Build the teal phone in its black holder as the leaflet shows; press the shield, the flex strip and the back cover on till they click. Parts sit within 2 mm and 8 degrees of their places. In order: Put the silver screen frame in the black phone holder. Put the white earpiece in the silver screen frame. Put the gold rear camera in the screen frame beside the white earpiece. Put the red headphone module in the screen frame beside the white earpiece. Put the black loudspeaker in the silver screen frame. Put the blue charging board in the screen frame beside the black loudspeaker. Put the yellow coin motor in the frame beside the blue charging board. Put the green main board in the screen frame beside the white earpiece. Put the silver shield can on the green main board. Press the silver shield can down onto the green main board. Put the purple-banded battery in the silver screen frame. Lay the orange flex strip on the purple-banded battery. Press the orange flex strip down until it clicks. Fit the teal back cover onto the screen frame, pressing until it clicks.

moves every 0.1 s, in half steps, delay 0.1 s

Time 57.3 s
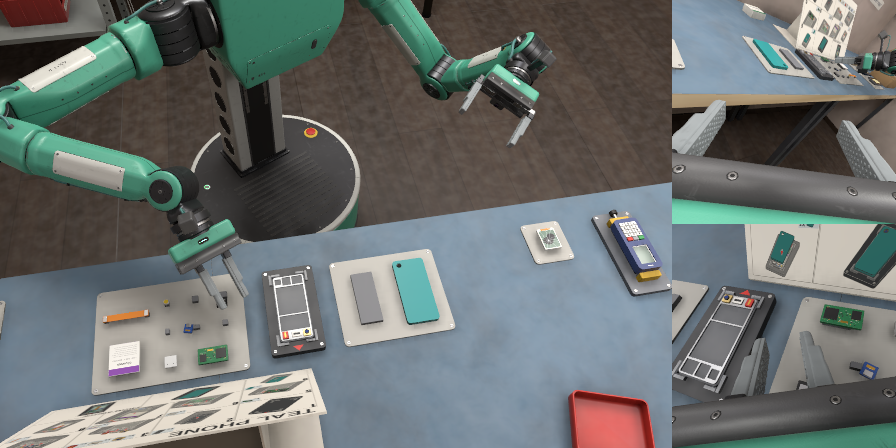C555 R461724360545557431416500445031e349690429 L581712453447518417417466545110e580769556

R474508517499540498500e520494483
R478514516500538500500e525492479
R484516509500532500500e526496477
R493512504500524500500
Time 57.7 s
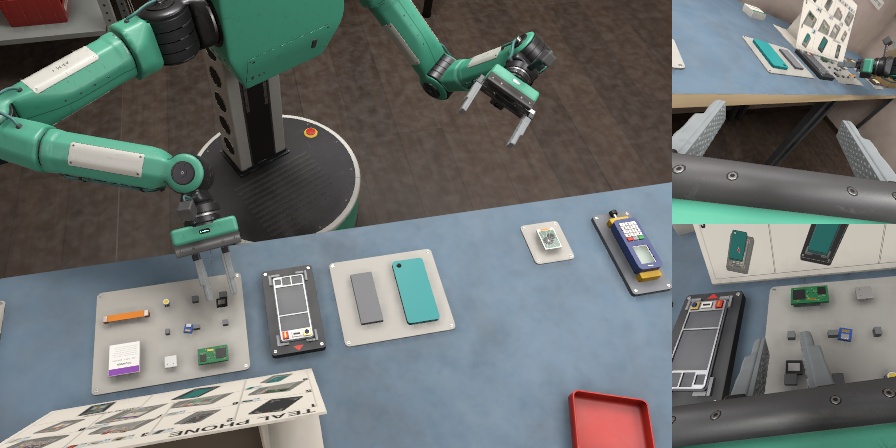C555 R455727363524557421404500471031e352689426 L581712453447518417417466545110e580769556

R497508503
hold
hold
R501498504500500500500
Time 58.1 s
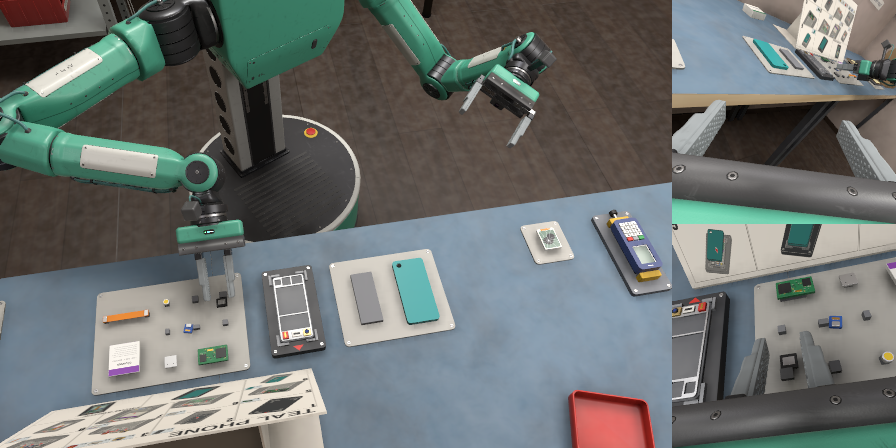C555 R454729364515557419402500482031e355689423 L581712453447518417417466545110e580769556

hold
hold
R500510500
R499522498
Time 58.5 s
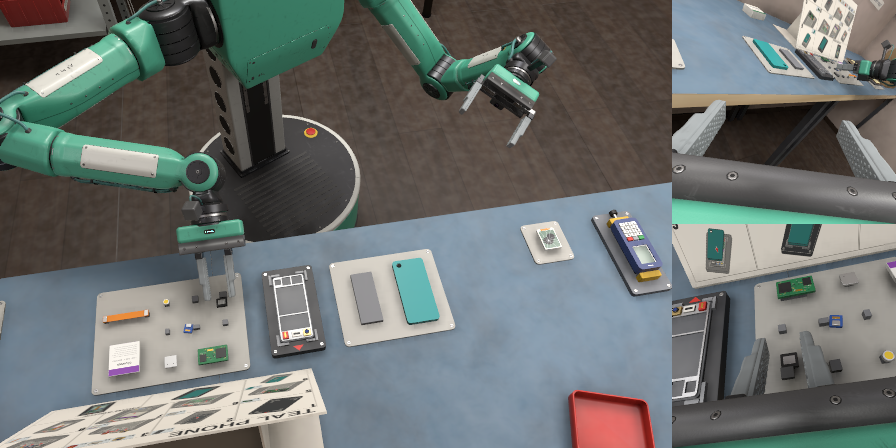C555 R455729364515557419402500482031e355689423 L581712453447518417417466545110e580769556

R500522500501500502500
R499514503501500502494
R499508503500500500500
R499504503
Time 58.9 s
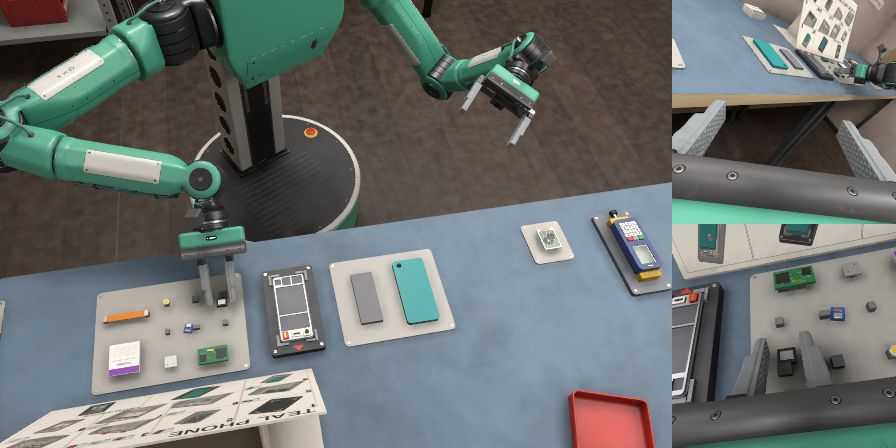C555 R454734363515558420402500482025e356690423 L581712453447518417417466545110e580769556

R501500502
hold
R501496502500500500494
hold
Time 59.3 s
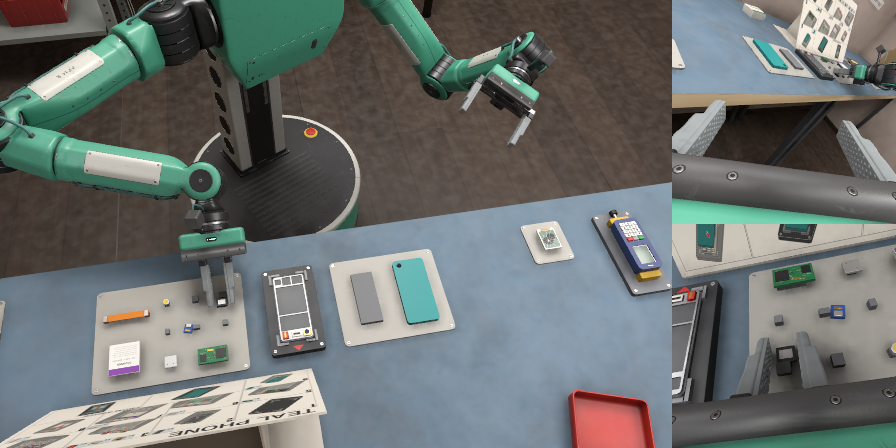C555 R454734363515557420402500482019e356690423 L581712453447518417417466545110e580769556

R501498502500500500494
R501498502
R501498502500500500494
R501500502
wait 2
R501490502
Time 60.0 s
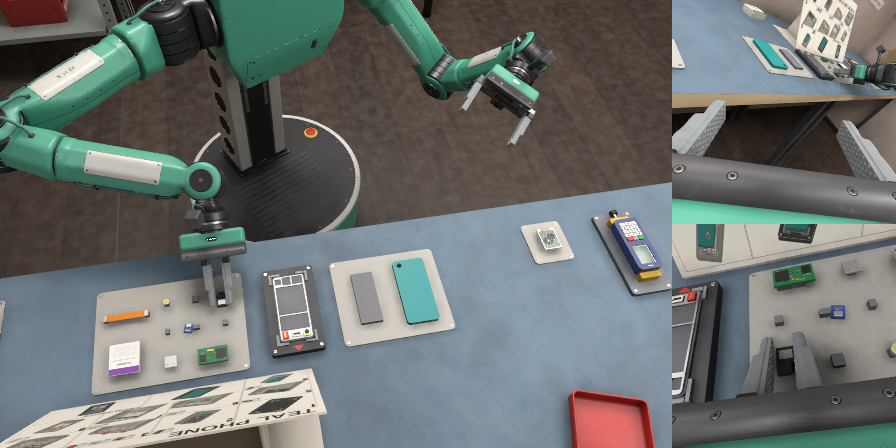C555 R454734363515557419402500482018e356690423 L581712453447518417417466545110e580769556

R503476503
R515458508
R530452513
R552462517e544478469
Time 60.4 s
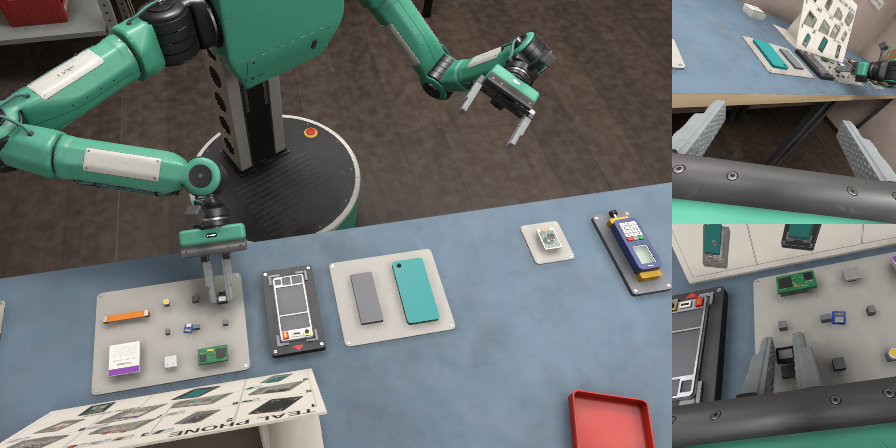C555 R456730364515558420402500482018e357689422 L581712453447518417417466545110e580769556

R568480522e562476458
R578490525e578478455
R580496526
R580498526
